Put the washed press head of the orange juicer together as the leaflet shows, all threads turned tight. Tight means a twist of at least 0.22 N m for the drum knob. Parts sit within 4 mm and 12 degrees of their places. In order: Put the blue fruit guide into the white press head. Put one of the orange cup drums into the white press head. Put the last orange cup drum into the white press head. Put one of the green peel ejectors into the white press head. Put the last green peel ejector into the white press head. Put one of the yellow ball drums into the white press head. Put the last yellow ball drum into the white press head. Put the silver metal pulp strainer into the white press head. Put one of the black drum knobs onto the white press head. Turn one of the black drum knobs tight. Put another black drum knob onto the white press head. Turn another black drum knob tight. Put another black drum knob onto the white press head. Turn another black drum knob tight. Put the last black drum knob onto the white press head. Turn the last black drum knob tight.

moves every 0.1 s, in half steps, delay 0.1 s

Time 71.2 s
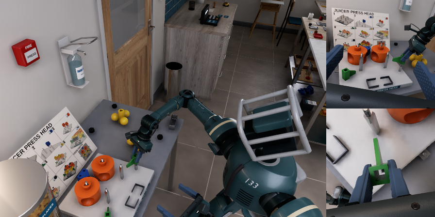C538 R476739449468590471434500575024e542696523 L514694372424508564565507576110e595705274

hold
R500500500
R500502500
R501512501
R501520501501498501500
R501522501
R501522501
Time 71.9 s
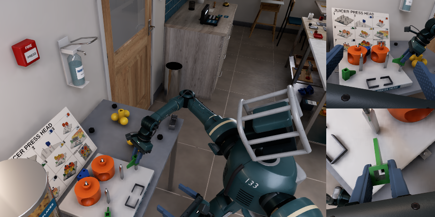C538 R476742449467590471433500575024e542696523 L514694372424508564565507576110e595705274

R500524500
R500528500
R500534500
R500536500
R500534500
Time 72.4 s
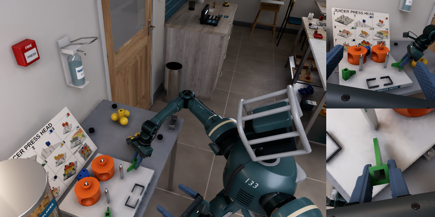C538 R476749449467590471433500575024e542697523 L514694372424508564565507576110e595705274

R500526500
hold
R501508501
hold
hold
R501508501501500499514
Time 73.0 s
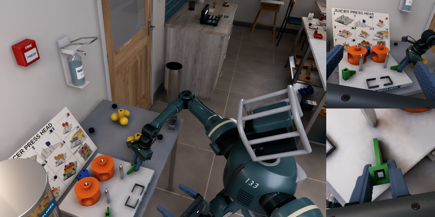C538 R476753449467590471433500575024e542697523 L514694372424508564565507576110e595705274

hold
R500504500500500500500
hold
R500488500
R499468499
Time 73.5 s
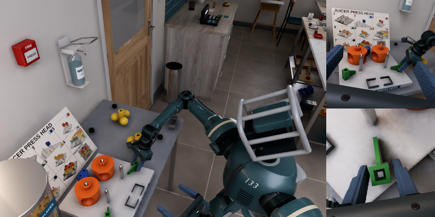C538 R476753449467590471433500575038e542697523 L514694372424508564565507576110e595705274

R499452501500502500500
R499446507500506500500
R498444526500518500505
R496446554500534500500
R494450577499548501508
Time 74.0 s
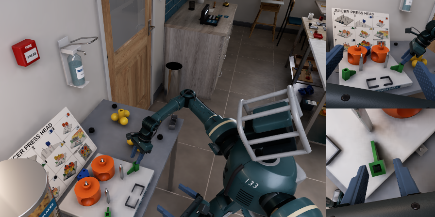C538 R475739455464590476444500583043e545695524 L514694372424508564565507576110e595705274

R496460586499556501500
R495468591501558501505
R496474592503558500500e532496513
R497480593501560501505e529500510
R499484592501560501500
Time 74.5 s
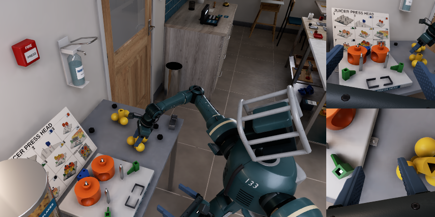C538 R474731479456590497495500600058e556692528 L514694372424508564565507576110e595705274

R500492585501554501503
R500500576501550501500
R499508559501538501500
R500514538500524500500
R501514520501512499500
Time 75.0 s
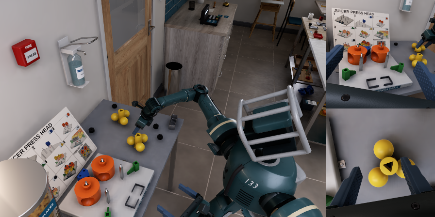C538 R474732497458590514534501594061e560691530 L514694372424508564565507576110e595705274

hold
R500502500
R500500500500500500500
hold
R500510500
R501528501
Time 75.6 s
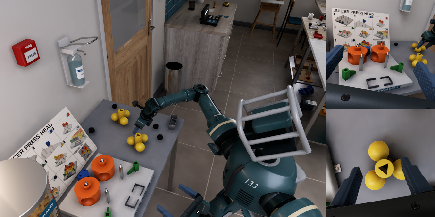C538 R474733498459590516535500594061e560691530 L514694372424508564565507576110e595705274

R501544501
R501552501
R501550501
R501544501
R500536500
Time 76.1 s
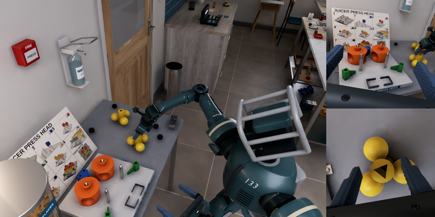C538 R474746498459590516535500593061e560690530 L514694372424508564565507576110e595705274

R501530499
R500520500
hold
R500502500
R501500499500500500460
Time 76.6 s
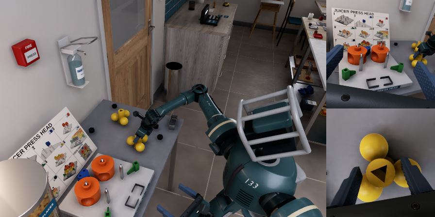C538 R474750498459590515536500593061e560691530 L514694372424508564565507576110e595705274

R501500499500500500460
R500500500500500500460
R500500500500500500460
R500500500500500500461
hold
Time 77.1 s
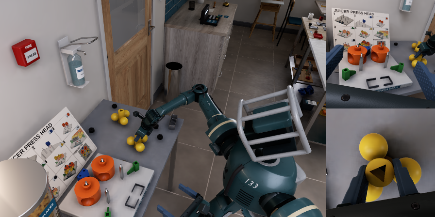C538 R474750498459590515535500593037e560690530 L514694372424508564565507576110e595705274

R500498503
R500478503
R500454500
R499434499
R499428499
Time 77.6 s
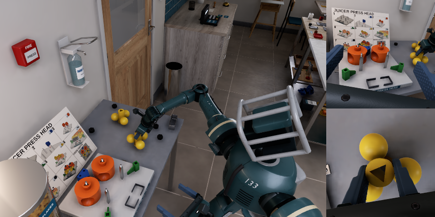C538 R474742498459590516535500594037e560690530 L514694372424508564565507576110e595705274

R499438499e499508501
R499460499
R499480499
hold
hold
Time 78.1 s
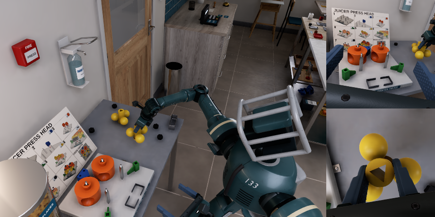C538 R474733498459590516535500594037e560691530 L514694372424508564565507576110e595705274

R500498500
R499494499
R498478493500498500500
R495460482500496500500
R487446458499490501500
R481444433499482501500
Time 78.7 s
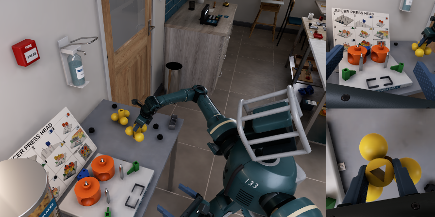C538 R473725494458590514532500595037e556692529 L514694372424508564565507576110e595705274

R475450416500478500500
R474458407500476500500
R473466403500474500500
R473470400500474500500
R471474399500474500500
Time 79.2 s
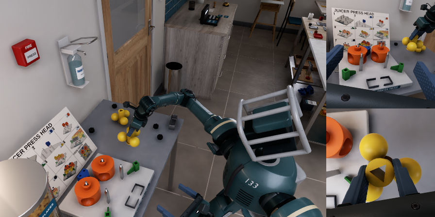C538 R466715469457590504510500600037e536694519 L514694372424508564565507576110e595705274

R473480400499472501500e432498450
R474482399499472501500e439494445 Le500498500
R474484399499474501500e440494441
R473486398500474500500e443498438
R473488398500472500500e447498434
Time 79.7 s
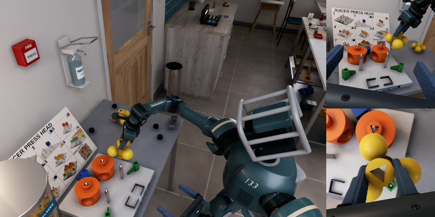C538 R459710442457590493484500599037e519694504 L514694372424508564565507576110e595705274

R474492399499472501500e453498434
R474494399499474501500e457496429
R474498399500474500500e461496428
R475500400501472501500e466494428
R479502409500474503500
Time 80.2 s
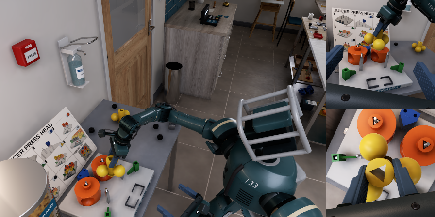C538 R452709415460590483460499592037e507692484 L514694372424508564565507576110e595705274

R480506421499480501500
R487510447500486500500
R493514469500492500500
R497510489
hold
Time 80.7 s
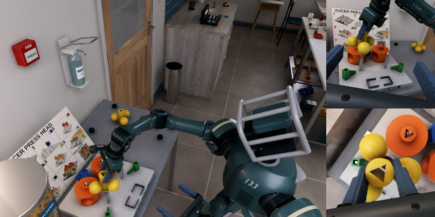C538 R449712402461590478450499586037e504693474 L514694372424508564565507576110e595705274

R500498500
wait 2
R504508501
R506518503499498501500
R503524503
R501524501
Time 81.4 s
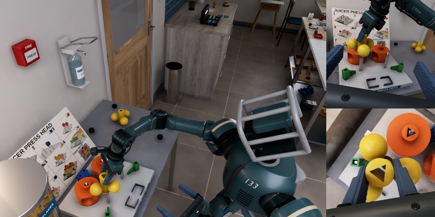C538 R450715402461589477449499586037e504695476 L514694372424508564565507576110e595705274

R503526500
R501526501
R500524500
R500528500
R500538500
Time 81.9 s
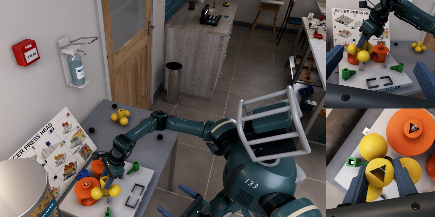C538 R450723402461589477449500586037e505698478 L514694372424508564565507576110e595705274

R500550500
R500556500
R500554500
R501546499
R501538499
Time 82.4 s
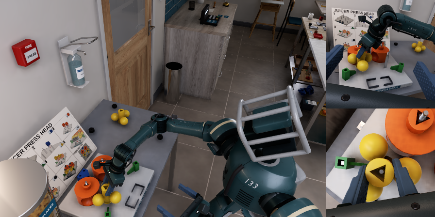C538 R449737402461589478449500586037e506705479 L514694372424508564565507576110e595705274

R501530499
R501524499
R501512499
hold
hold
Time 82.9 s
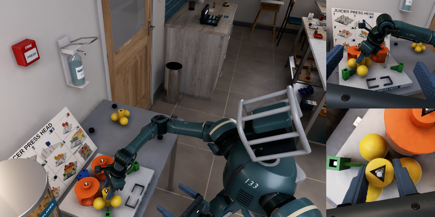C538 R449741402461589477449500586037e506707480 L514694372424508564565507576110e595705274

R501504499501500499515
hold
R501504499
hold
R500496500
R500478500
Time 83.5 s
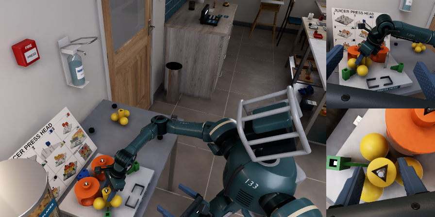C538 R449742402461589478449500586052e506707479 L514694372424508564565507576110e595705274

R499458501
R499448507
R498448517500504500500
R497452547500510500500
R495458575499516501500
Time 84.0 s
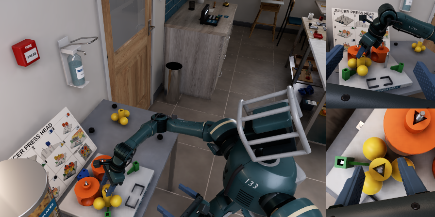C538 R449731404461589478451500587052e506702481 L514694372424508564565507576110e595705274

R495468596499520501500
R494476604500522500503
R494484606500524500500
R495488608500524500500
R496490606501522501500
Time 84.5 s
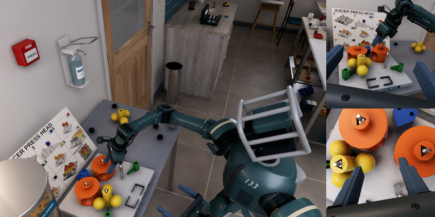C538 R448724431456589486469500595055e515699498 L514694372424508564565507576110e595705274

R495492608501522501500
R495494608500522500500e543488551
R495496608499524501500
R497498609500524503503
R497500609501522501500
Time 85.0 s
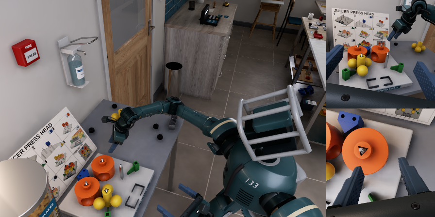C538 R446722460453588495490500599055e526697512 L514694372424508564565507576110e596704274

R495500611501522501500
R495502608501524501500
R497502609501524501500
R496502606500522500500
R496504606500522500500
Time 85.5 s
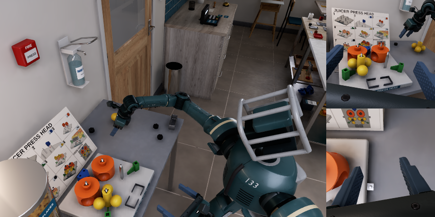C538 R445722489452588505511500599058e536696519 L514694372424508564565507576110e596704274

R497506609501524501503
R497506609502524504500
R498508608500522503500
R498510608501522501500
R496510606501522501500
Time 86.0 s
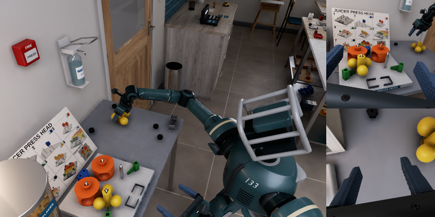C538 R444724519454587515532501595061e541695522 L514694372424508564565507576110e595704274

R498512605501522501500
R499516603501522501500
R499520595501520501500
R498522581501518501500
R499522554501512501500
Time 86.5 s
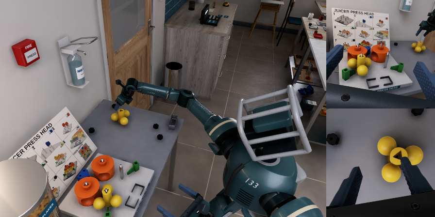C538 R443729546457587524550501587061e539696521 L514694372424508564565507576110e595704274

R500520530503508500500
R499512513
hold
R500500500
hold
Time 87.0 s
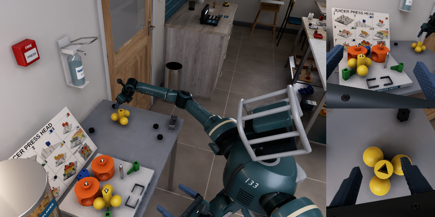C538 R442732552458587527554500584061e538696520 L514694372424508564565507576110e595704274

R500504500
R497518500
R497536500
R499548501
R499550501
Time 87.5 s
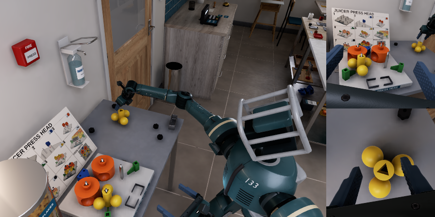C538 R442739552458587527554500584061e538697521 L514694372424508564565507576110e595704274

R499546501
R499540499
R500532500
R501526501
R501514501
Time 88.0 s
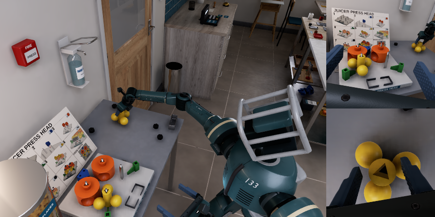C538 R442749552458587527554500584061e538699520 L514694372424508564565507576110e595704274

hold
hold
R500500500500500500460
R500500500500500500460
R500500500500500500460
R500500500500500500460
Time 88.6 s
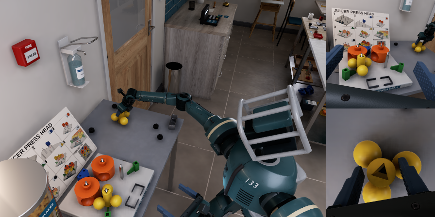C538 R442750552458587527554500584045e538699520 L514694372424508564565507576110e595704274

R500500500500500500460
hold
R500496500
R500478500
R500454500
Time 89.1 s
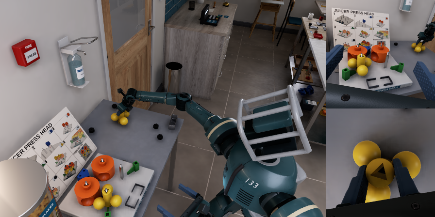C538 R442749552458587527554500584038e538699520 L514694372424508564565507576110e595705274

R500434500
R500426497
R500440497
R499460499
R497480500
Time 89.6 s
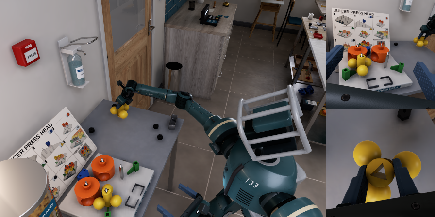C538 R442734552458587527554500584038e537697520 L514694372424508564565507576110e595704274

hold
hold
hold
R504486481499496501500
R507474460499492501500
